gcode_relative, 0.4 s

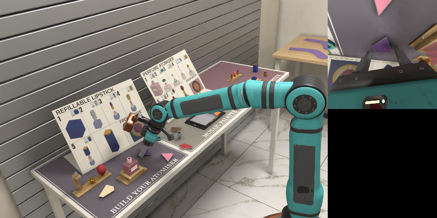R 734 80 904, 45 19 -87, -38 92 0, 65. Camera 41 966 1701, 47 -75 -47, -87 -48 -10

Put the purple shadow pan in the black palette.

G91 G1 X-0.1 Y0.5 Z-2.2 A0.0 B0.0 C0.0 S39.6
